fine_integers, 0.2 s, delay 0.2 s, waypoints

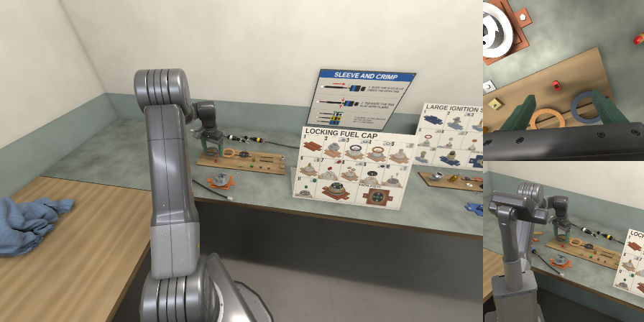R 569 -346 66, -1 0 -100, 89 46 -1, 86. Camera -99 -50 643, 61 -43 -67, -58 -82 0
56900,-34581,6628,-16312,-26767,43,8558

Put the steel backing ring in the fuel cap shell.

62800,-36327,5070,-18750,-25232,65,8558
